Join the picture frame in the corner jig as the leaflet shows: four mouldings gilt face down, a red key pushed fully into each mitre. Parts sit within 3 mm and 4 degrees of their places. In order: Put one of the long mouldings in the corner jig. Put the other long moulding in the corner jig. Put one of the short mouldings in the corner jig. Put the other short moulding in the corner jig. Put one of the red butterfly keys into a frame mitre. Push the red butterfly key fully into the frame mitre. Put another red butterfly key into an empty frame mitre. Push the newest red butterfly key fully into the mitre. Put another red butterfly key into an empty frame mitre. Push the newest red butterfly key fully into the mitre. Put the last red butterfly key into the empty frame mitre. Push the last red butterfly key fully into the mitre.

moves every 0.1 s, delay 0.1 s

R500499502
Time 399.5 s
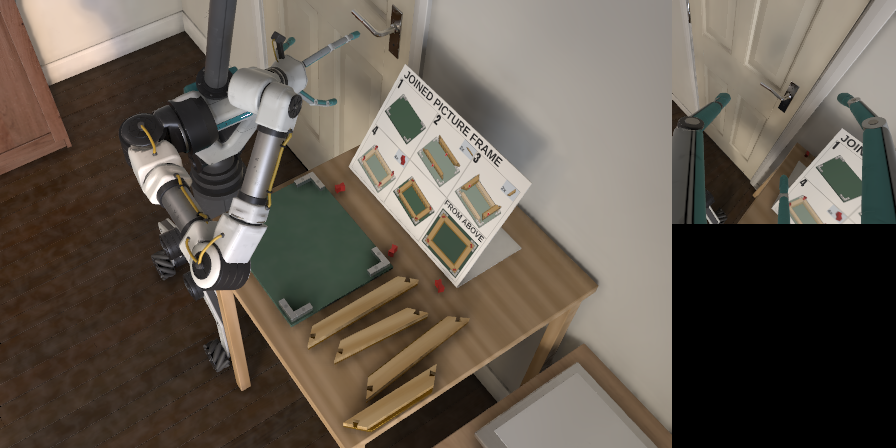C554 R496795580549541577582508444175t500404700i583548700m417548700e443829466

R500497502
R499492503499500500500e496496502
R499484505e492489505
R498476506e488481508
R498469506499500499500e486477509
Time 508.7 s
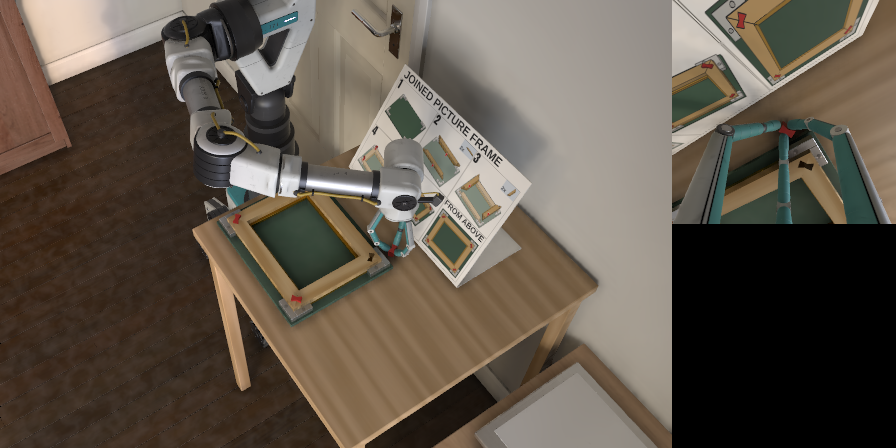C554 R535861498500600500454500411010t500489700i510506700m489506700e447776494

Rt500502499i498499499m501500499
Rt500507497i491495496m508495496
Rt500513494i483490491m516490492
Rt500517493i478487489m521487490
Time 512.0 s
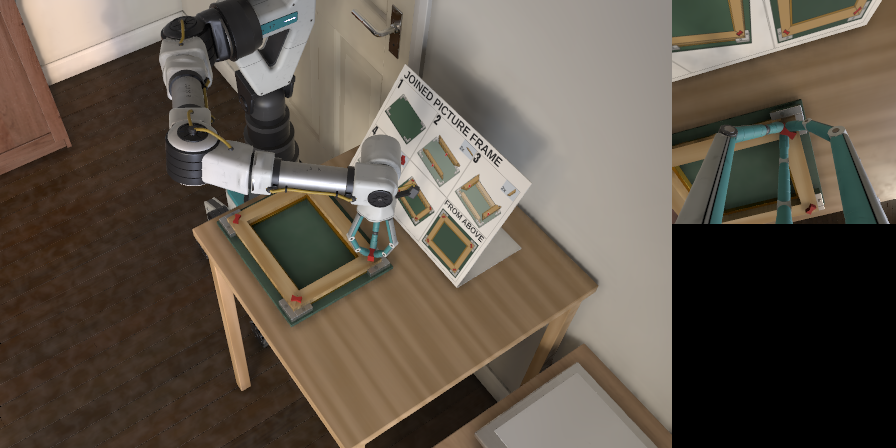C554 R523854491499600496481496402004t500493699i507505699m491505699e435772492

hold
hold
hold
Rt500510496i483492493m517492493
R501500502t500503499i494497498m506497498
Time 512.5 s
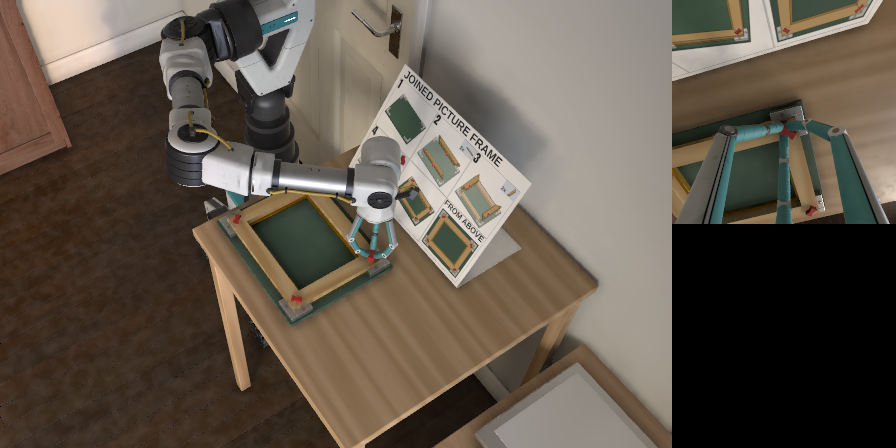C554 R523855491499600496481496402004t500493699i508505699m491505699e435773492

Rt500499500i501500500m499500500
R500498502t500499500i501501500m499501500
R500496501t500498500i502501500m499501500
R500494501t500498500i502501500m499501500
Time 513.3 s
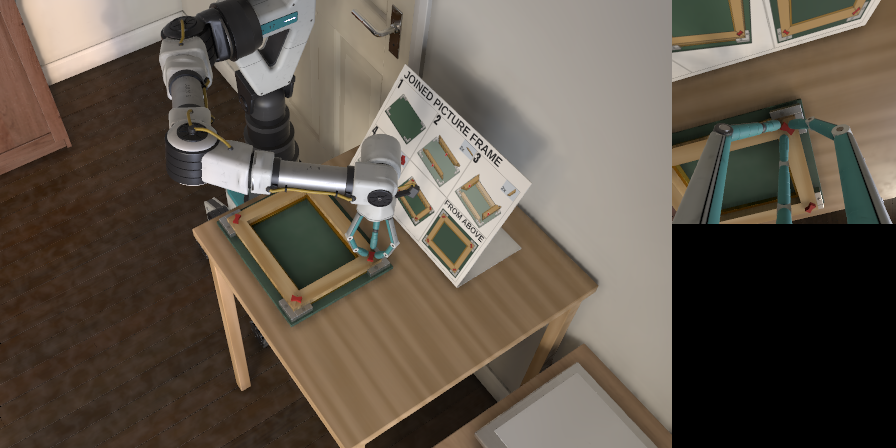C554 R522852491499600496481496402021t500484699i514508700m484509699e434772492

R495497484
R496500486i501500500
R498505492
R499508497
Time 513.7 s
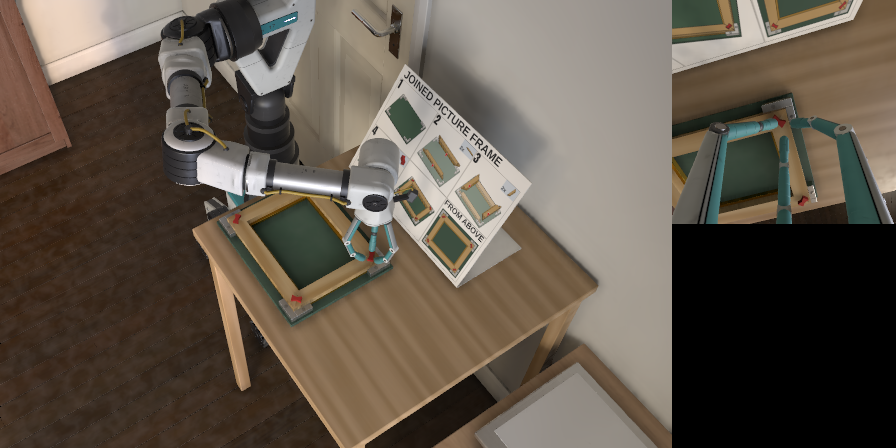C554 R521852486499600496481496402023t500482699i516509700m485509699e433772492

R500509500499499500500t500499501
R500507501
hold
R500505501
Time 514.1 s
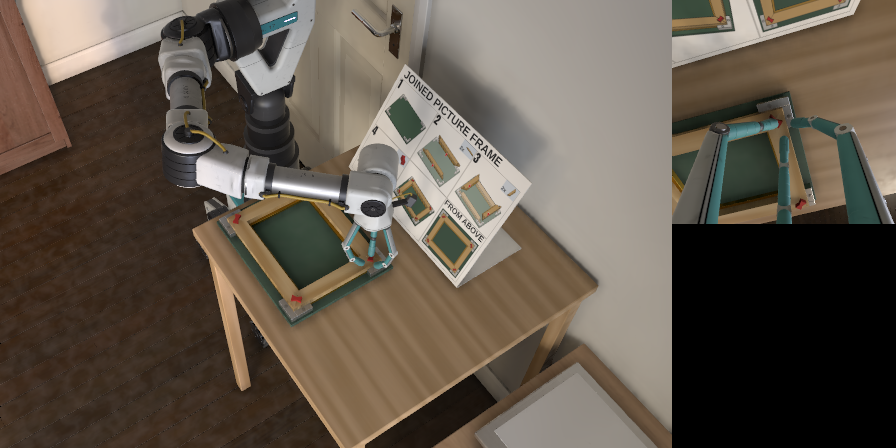C554 R521853485499600495481495402022t500484699i516509700m485509699e433773492

Rt500497501
hold
Rt500496501
R500504500t500496502
R500502500t500495502
R500498500
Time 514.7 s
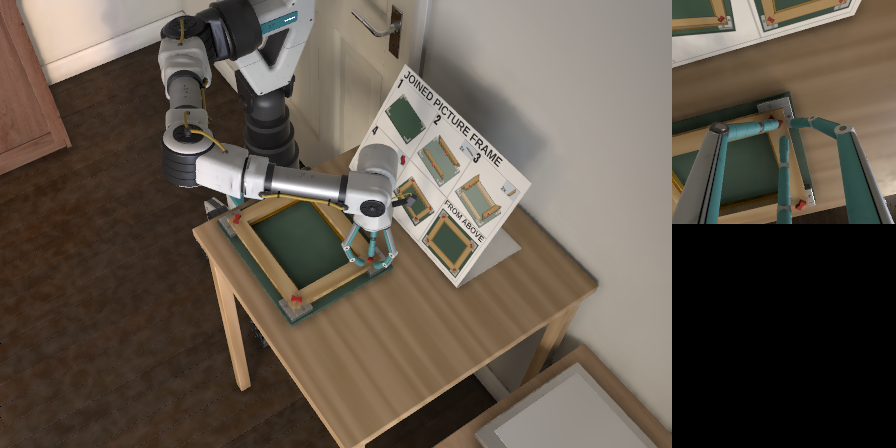C554 R521854485499600496481496402022t500483699i516509700m485509699e433773492

R500489501499500500500t500495502
R500477502498500499500
R497470508496497497500e489483502
R492472516493493495500t500502499e477481502
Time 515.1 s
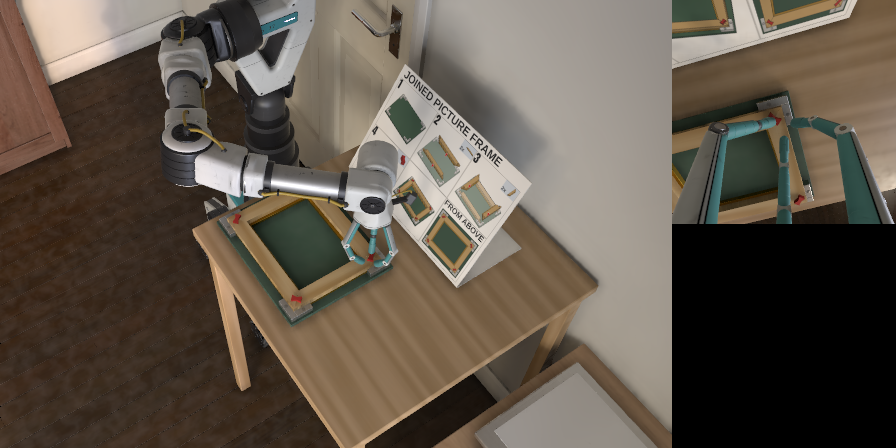C554 R521849485500600494482494402026t500479701i516509700m485509699e432771492

R483481527491486493500t500503499
R474491540488477492500
R467496553487469493500
R462499562486464496500
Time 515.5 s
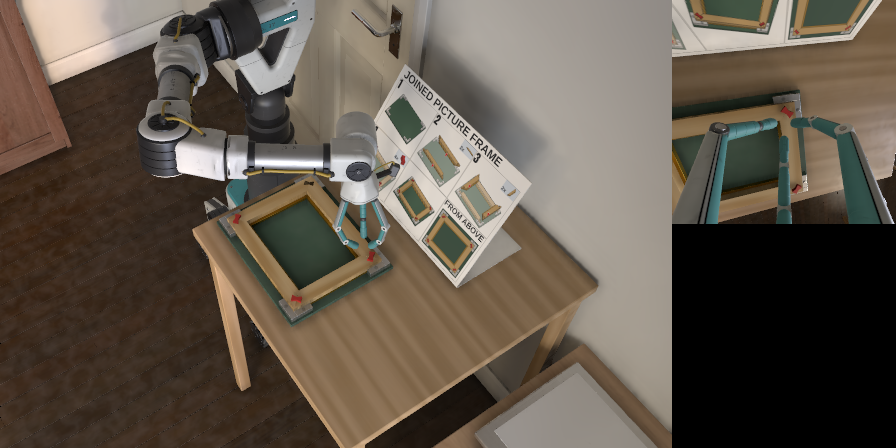C554 R514844495511598483503483402024t500481700i516509700m485509699e419766492

R461499566488462499500
R461499567490461503500e472492505
R465499568494461507500e485491504
R470499570498461511500e502491503
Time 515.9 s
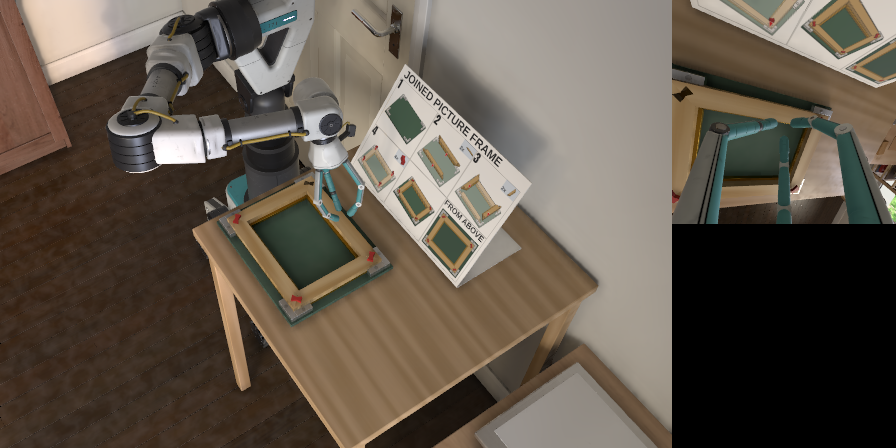C554 R502844516520595478543471415024t500481700i516509700m485509699e409763494

R479500574502461515500e521491500
R488499579506461517500e541492500
R496499584507461518500e560493501
R504499589507461517500e577494506
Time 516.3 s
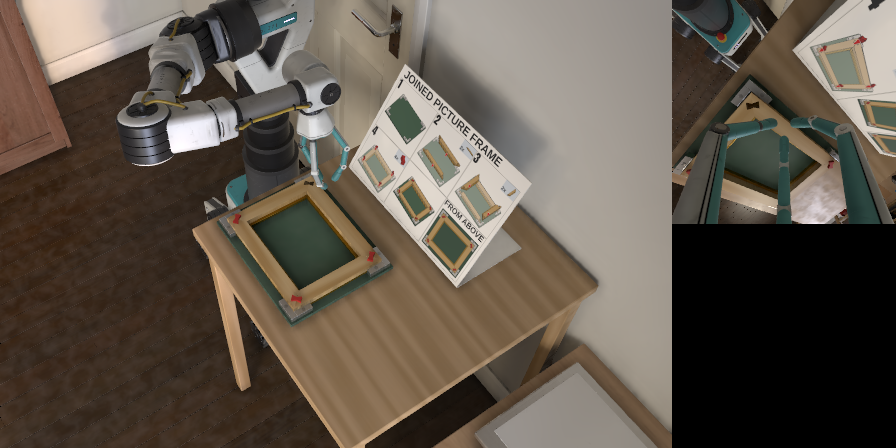C554 R496844538513598486576481438024t500481700i516509700m485509699e416761494

R510500591505460515500e589493513
R514500591503460510500e592492523
R518499585501460505500
R524500575499460500500
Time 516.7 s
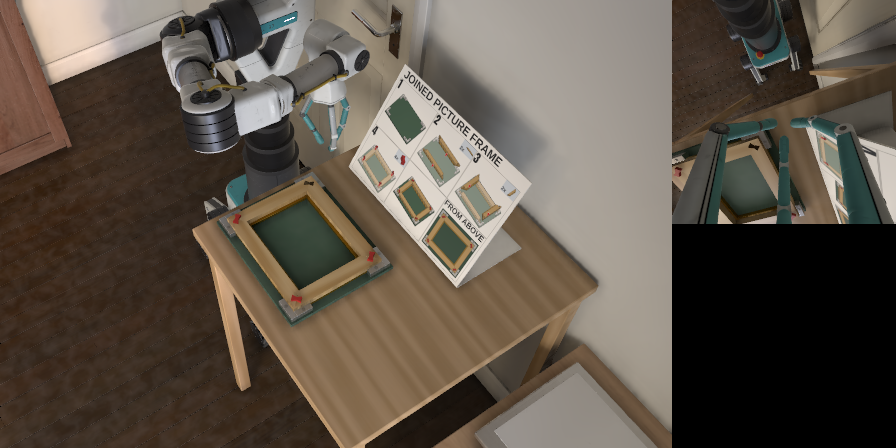C554 R499844571502600494598497483024t500481700i516509700m485509699e452756501

R532500561498460497500
R540500549497460495500
R545499540497463495500e545502529
R548499535496467494500
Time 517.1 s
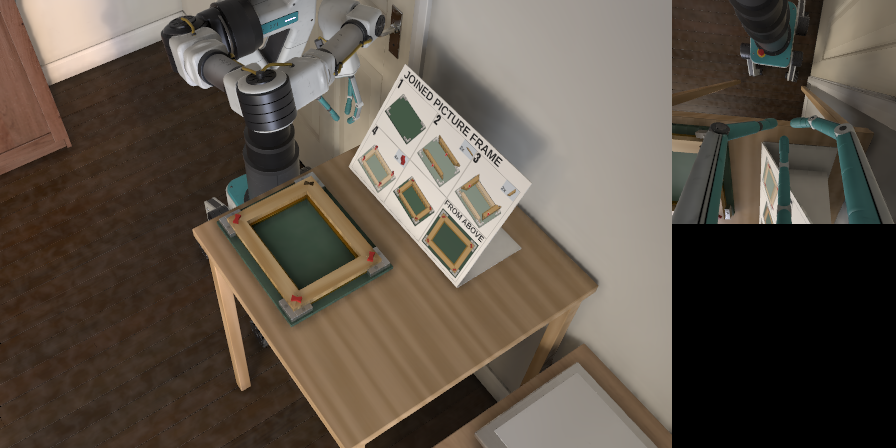C554 R509844587507599493597495522024t500481700i516509700m485509699e469756510

R550500532496474493500
R552503529496483493500
R552506521497490493500
R552511511498496494500
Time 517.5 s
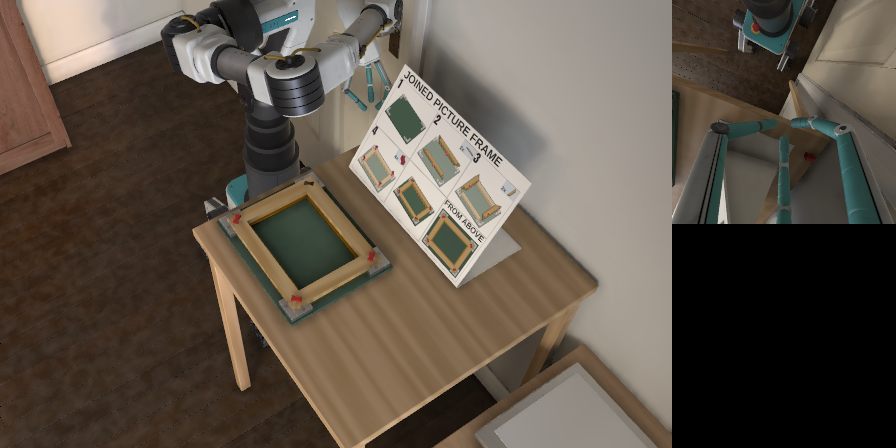C554 R528845597517598491586490550024t500481700i516509700m485509699e485757523

R548514502
R541515494
R531513492
R520509493
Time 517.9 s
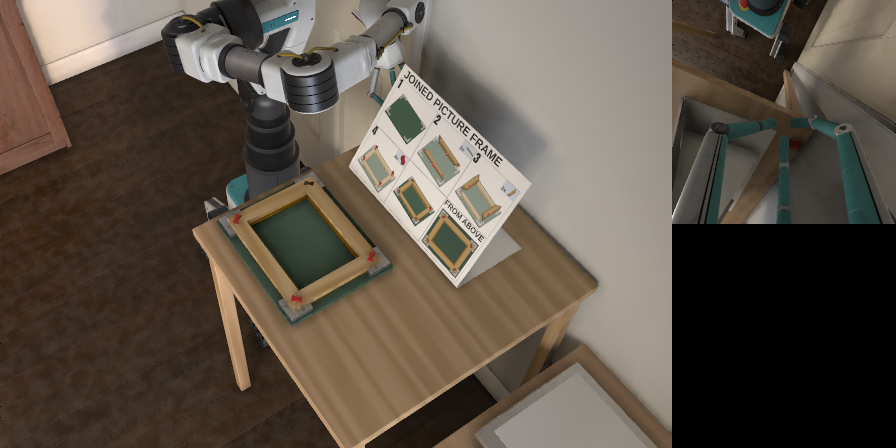C554 R541849597520598491585487551024t500481700i516509700m485509699e489760526

R511505496
hold
hold
hold
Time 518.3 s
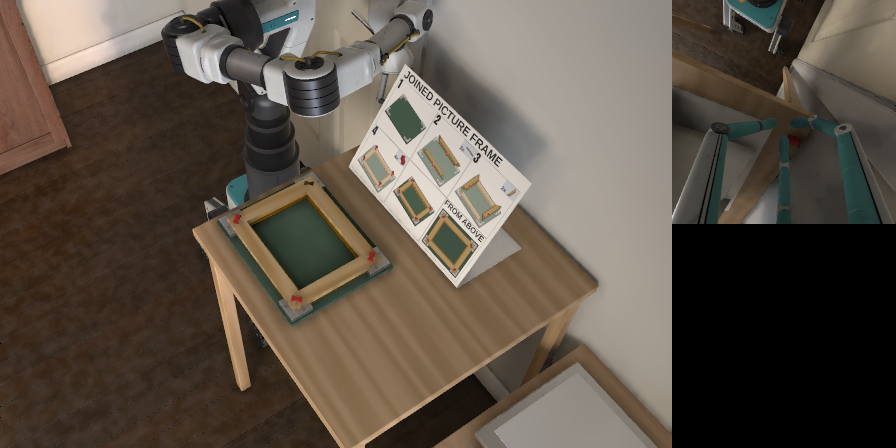C554 R546851596520597491585487551024t500481700i516509700m485509699e490762526

hold
hold
hold
R499500501
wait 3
R502499500500499500500
R506499499
R513499497500498500500
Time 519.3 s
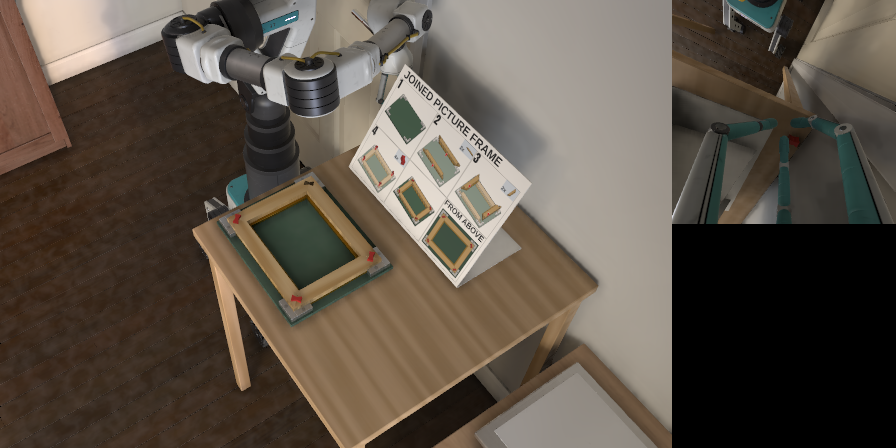C554 R546851595520597491585487551024t500481700i516509700m485509699e490762525

R520500495500496501500
R526500494499495501500
R529500492499495501500
R529502492499495501500
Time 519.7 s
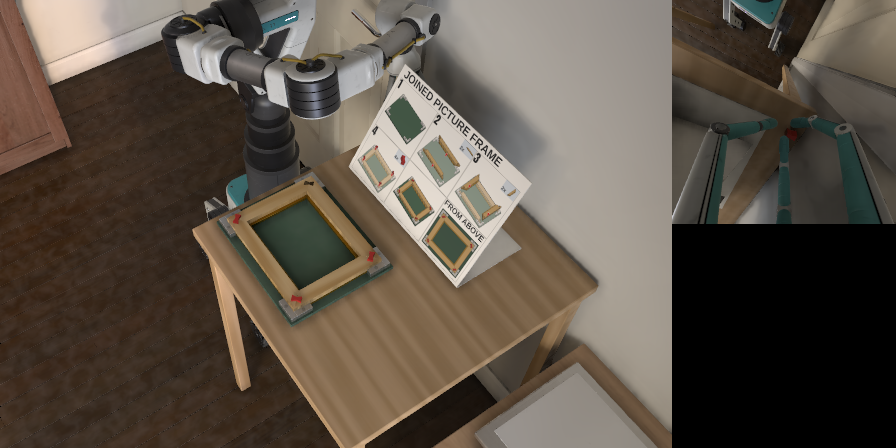C554 R552851593520598492583488555024t500481700i516509700m485509699e491764526

R526506493499496501500
R518512496
R511517498500498500500
R505520500
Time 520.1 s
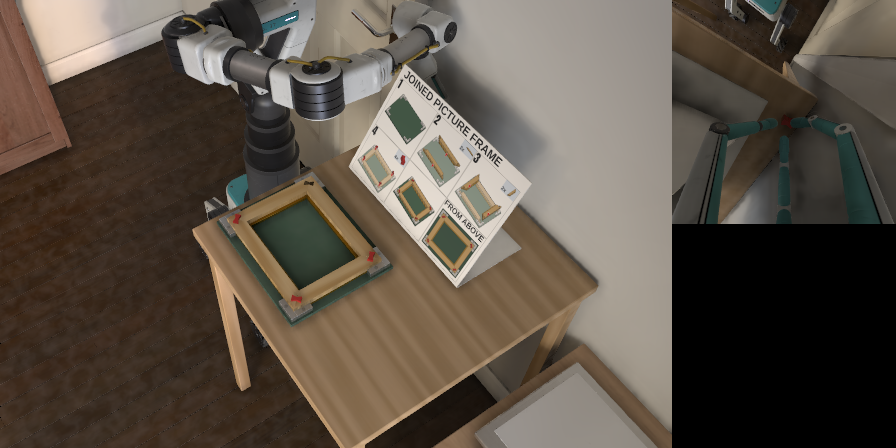C554 R560854591519598492581489558024t500481700i516509700m485509699e494767528

R502520500
R500516501
R500510501t500503500i497499500m502499500
R499506502t500505500i495497500m504497500
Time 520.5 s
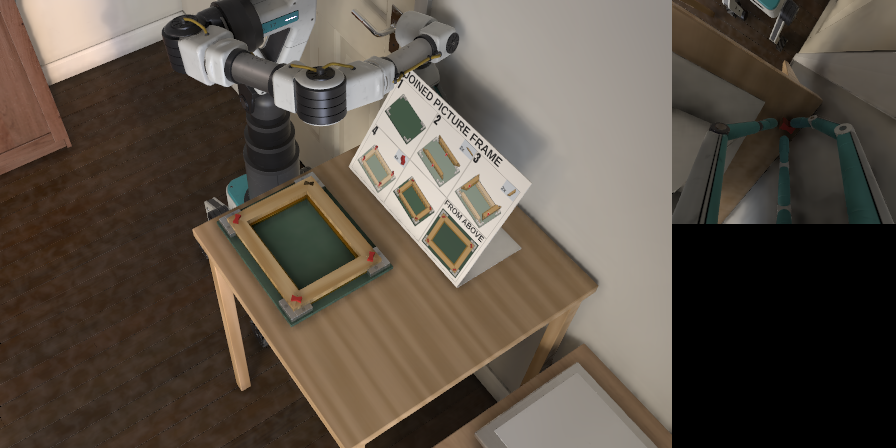C554 R561860591519598492580489559024t500482700i516509700m485509699e494771527

R500504501t500505500
Rt500505500i496497500m504498500
Rt500505500i495497500m504498500
Rt500505500m504498500
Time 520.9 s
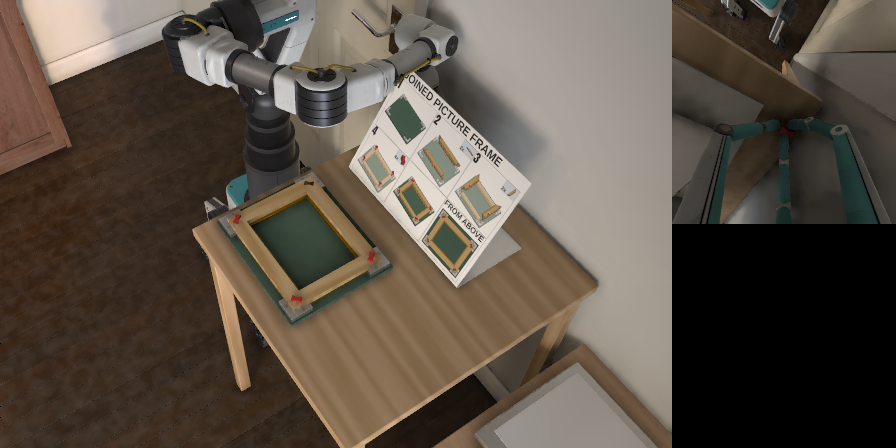C554 R561861591519598492580489559011t500488700i510506700m489506699e494771528

Rt500505500i499500500m504498500
Rt500504498i494497497m505497498
Rt500510496i486492494m513492494
R499498501t500513494i480488491m518489491
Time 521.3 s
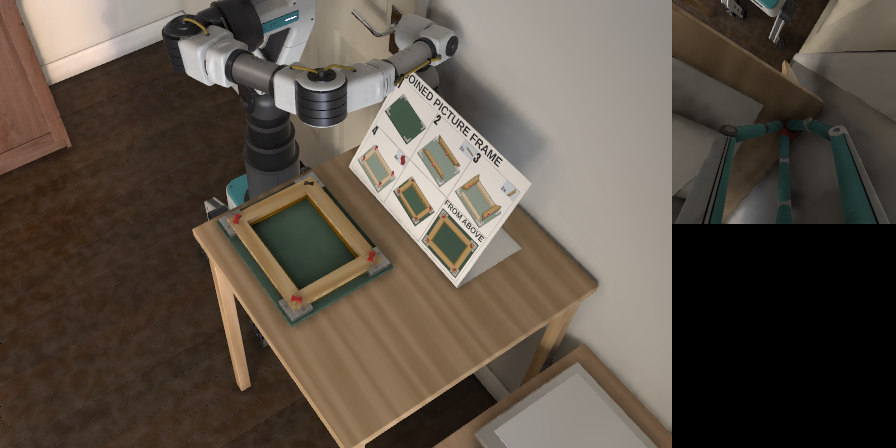C554 R561861591519598492580489559007t500491700i509505700m491506700e494771528

R499496501t500510496i485491494m514492494
R499491501
R498486501m514493494
R494482501
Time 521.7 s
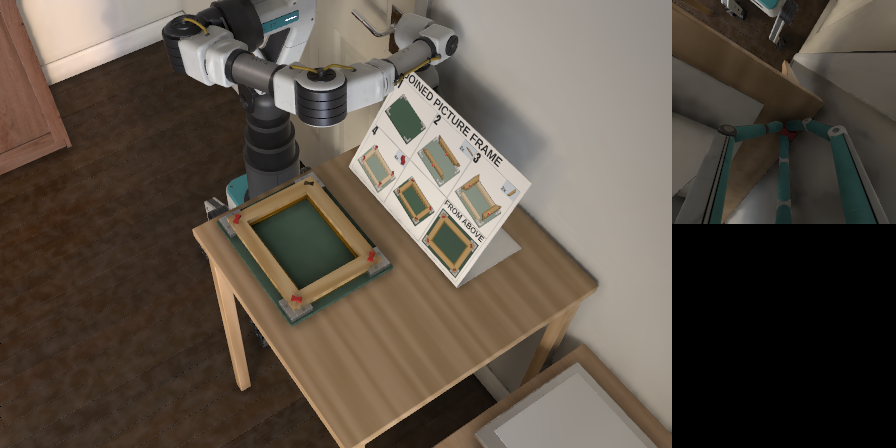C554 R561860591519598492580489559005t500492699i508505699m491505699e494770527

R487480503
R479483505499500500500
R471489507498500499500
R467495508496500498500
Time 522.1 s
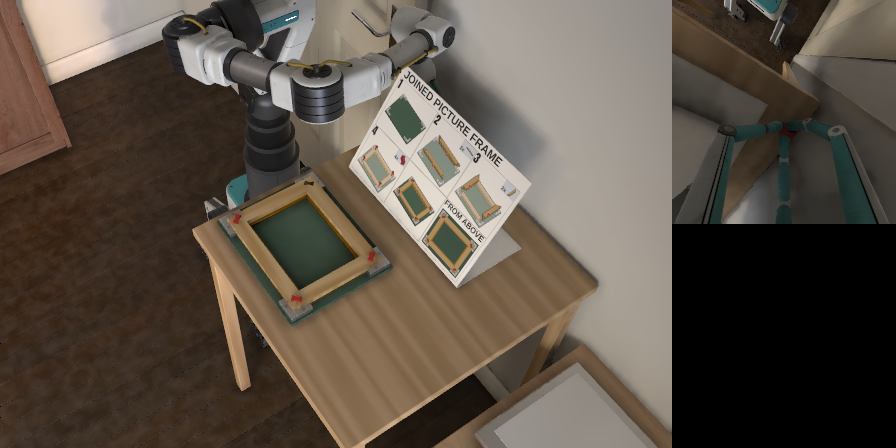C554 R556854592519598492580489559005t500492699i508505699m492505699e492766526

R464498510493501496500
R464499508490500495500e499475510
R464500503488498494500
R463500495488494495500
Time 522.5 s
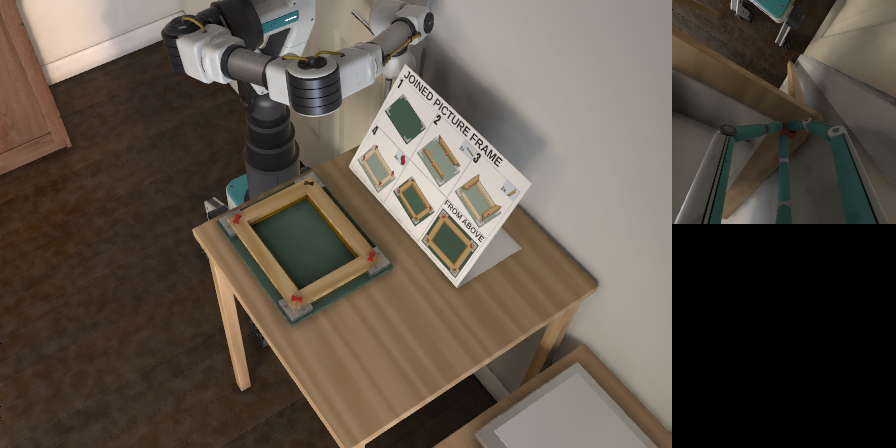C554 R545854594524596484580490559005t500492699i508505699m492505699e491759528

R461500486488490498500
R457499478490489501500
R452500473492489503500
R449499469494492505500
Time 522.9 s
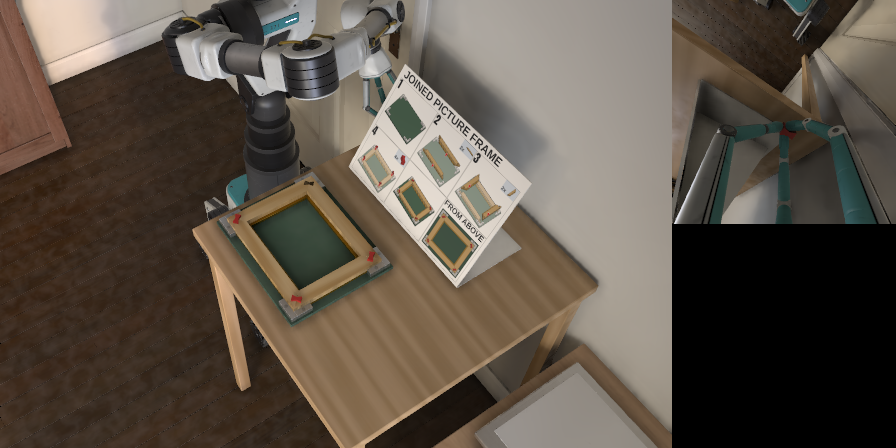C554 R533854588529592475573495568005t500492699i508505699m492505699e486753526

R447499468496495505500
R446498468497499505500i485492493m515494494
R446496468498500504500
R447492467499503504500e452491470
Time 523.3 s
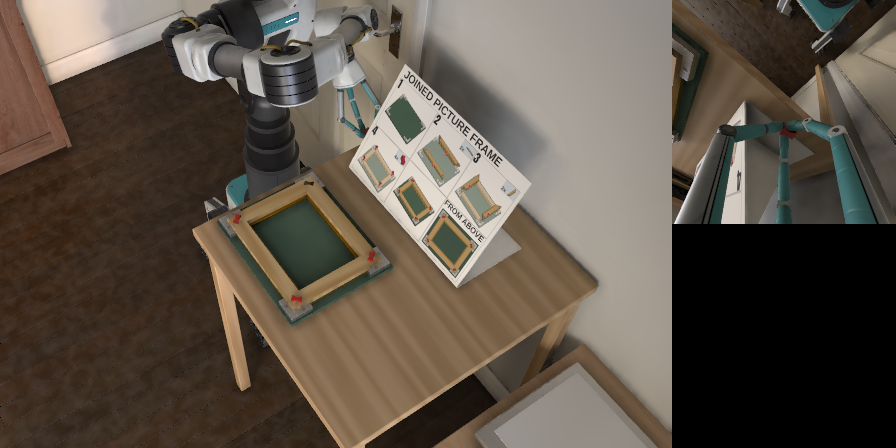C554 R515853577526592473569502572005t500492699i508505699m492505699e475750517

R449487465502507503500e438491466
R452484460506515503500
R456484454511524503500
R461487449515532502500t500511496i482490492m516492493
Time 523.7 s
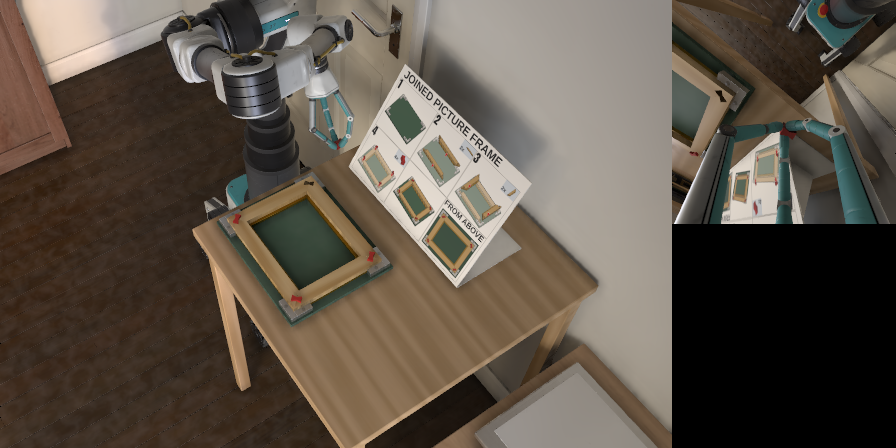C554 R500850566522594473574502568005t500492699i508505699m492505699e459748508

R467491447516538501500
R473495451515541500500e403527479
R480498461513542499500m517492493e425521490
R487500474509540498500
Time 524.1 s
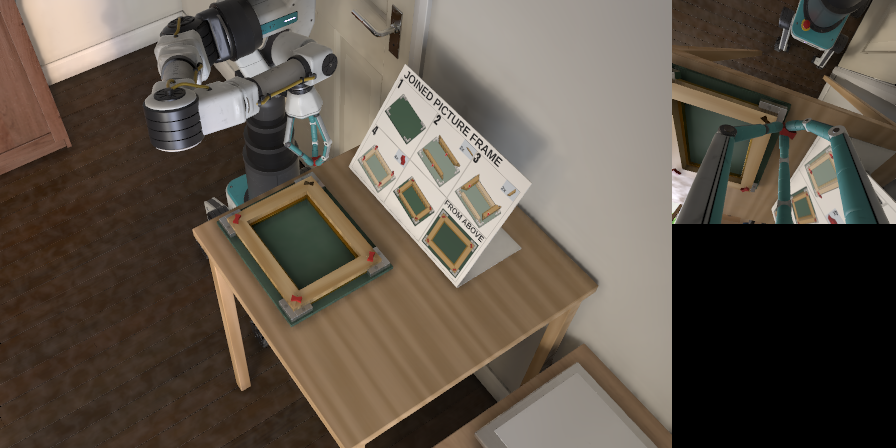C554 R487847548511598484596494528005t500492699i508505699m492505699e419757495

R494501486506537497500
R498502494503530497500
R500503499501521497500
hold
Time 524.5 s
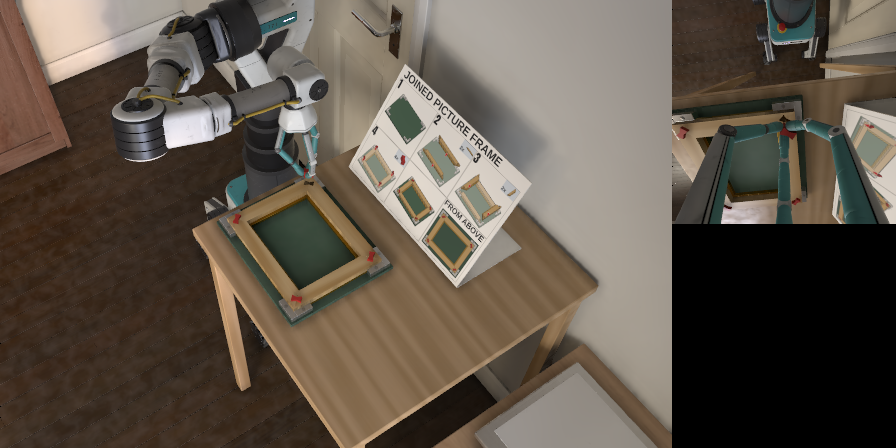C554 R484848543509599488599490488005t500492699i508505699m492505699e413759495

R500501501500505499500
hold
hold
R501499502
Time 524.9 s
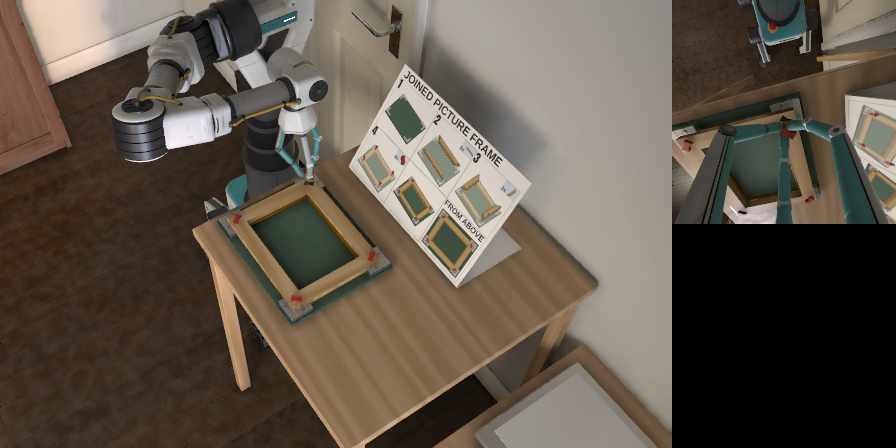C554 R484849542509599487598489481005t500492699i508505699m492505699e413759495

R501499502
hold
R500501502
R500503502
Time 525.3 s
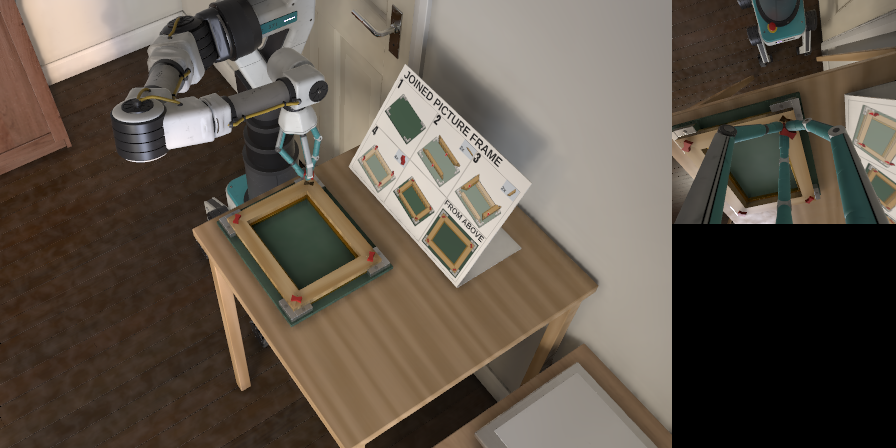C554 R484849543509599487598489482005t500492699i508505699m492505699e413759495

R500507502500500501500t500510496i482491492
R500511502
R500511501
R500510501e499504499
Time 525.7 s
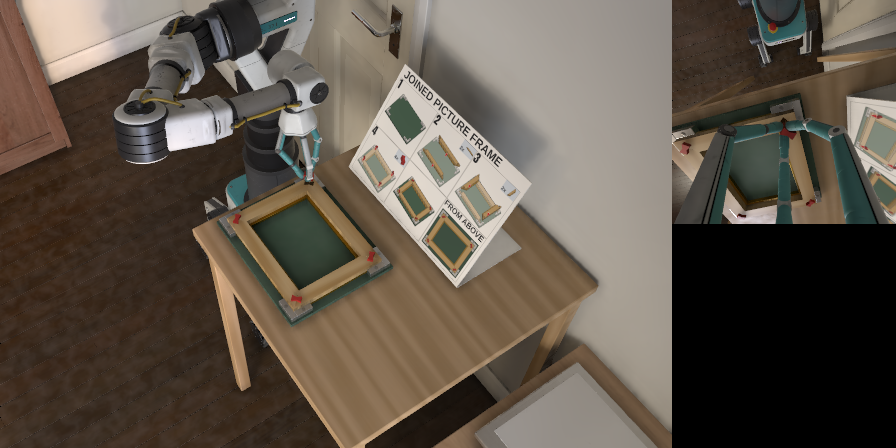C554 R484851543509599488598489482005t500492699i508505699m492505699e414760494

R500507501
R500505502
R501504502
R500504502
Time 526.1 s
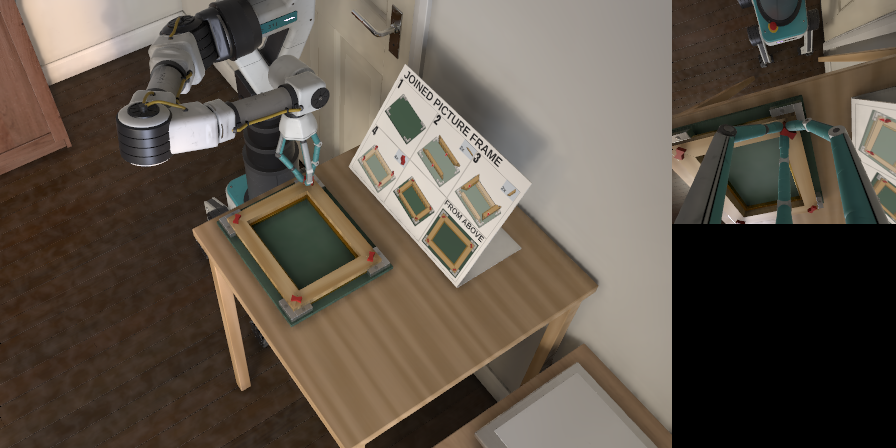C554 R484854543508599488598489481005t500492698i508505699m492505699e415761494

R500503502
R500502501i481491492m518492492
hold
Rt500512496i480490491m521491491
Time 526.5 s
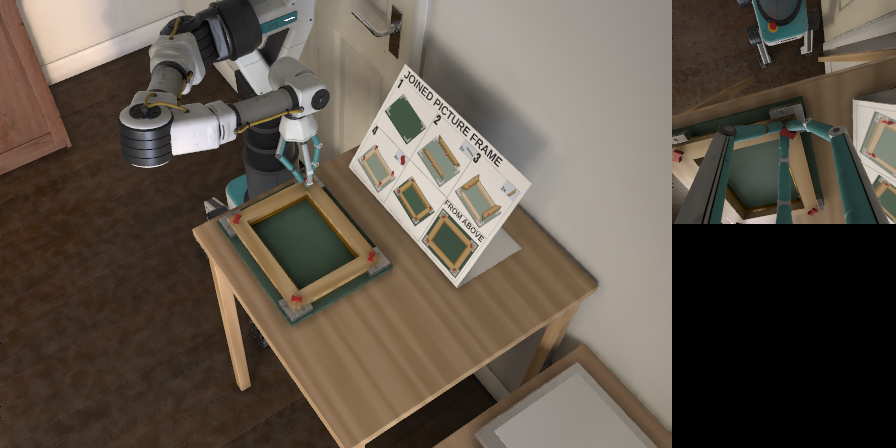C554 R484855543508599488598489482005t500492698i508505699m492505699e415762494

Rt500513495i478489490m522490490
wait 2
R501500501
R501498500
R502498501
hold
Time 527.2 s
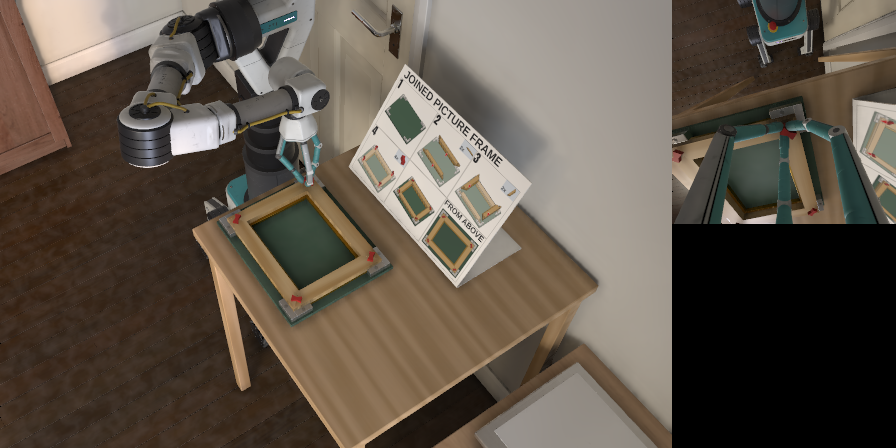C554 R484855543508599488598490482005t500492698i508505699m492505699e415762494

R501499503
hold
R499499503
hold
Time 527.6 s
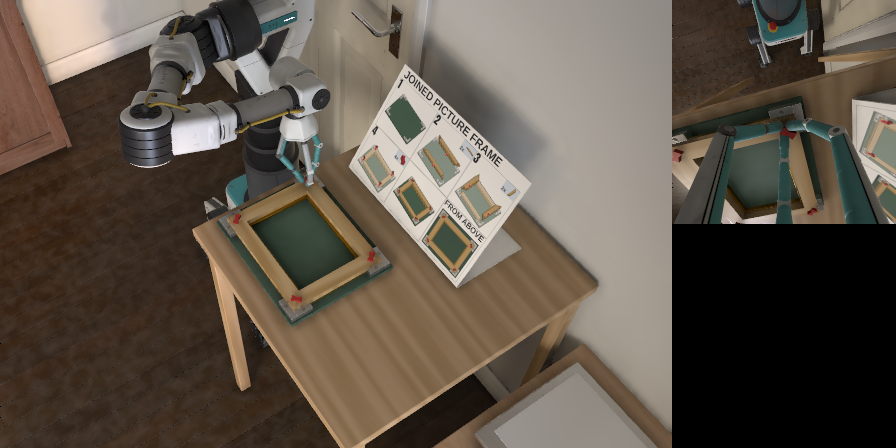C554 R484855543508599488598490481005t500492698i508505699m492505699e416762494

R498499501
hold
R499499500
R501499499
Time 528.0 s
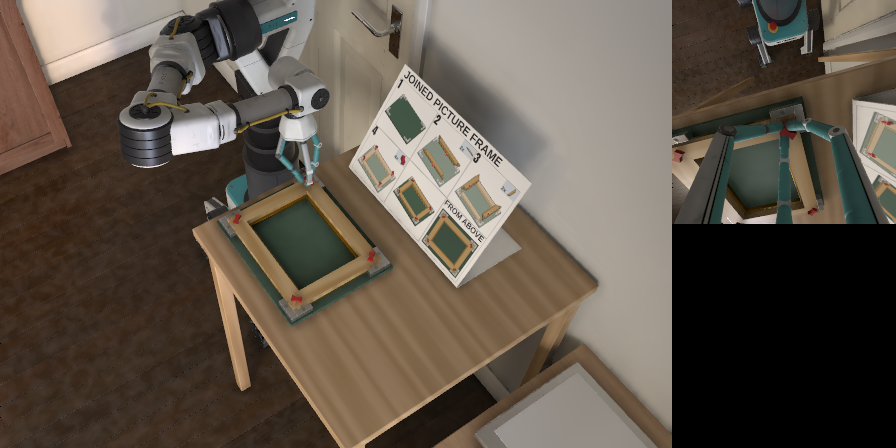C554 R484855543508599488598489482005t500492698i508505699m492505699e415762494

Rt500512496i478490490
R502499500
R501500501
R501501502
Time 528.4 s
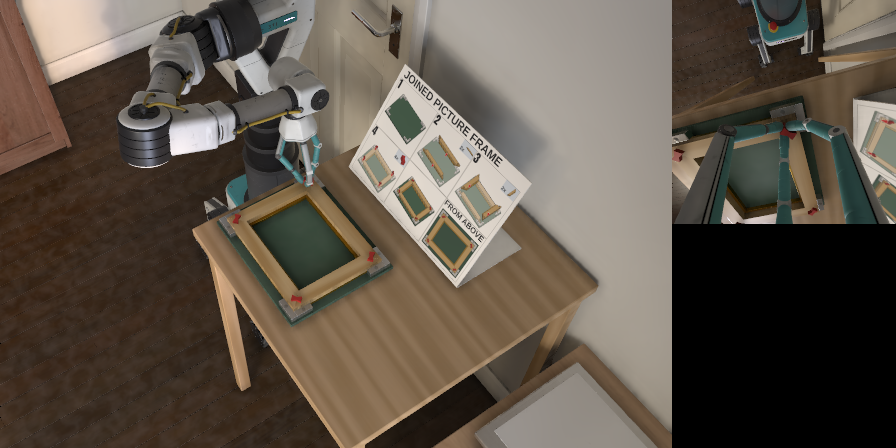C554 R484855543508599488598490482005t500492698i508505699m492505699e415762494

hold
R500501502
hold
hold
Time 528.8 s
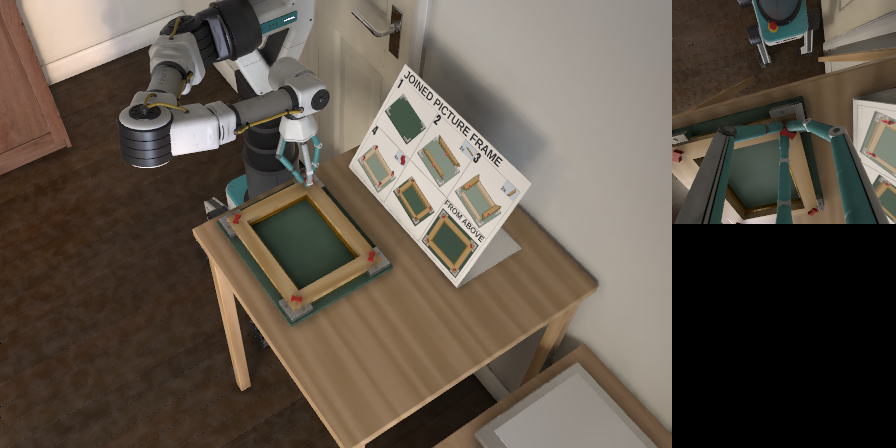C554 R484855543508599488598489481005t500492698i508505699m492505699e415762494

R501497501
R500491500
R499482492501500501500
R497475482502500502500
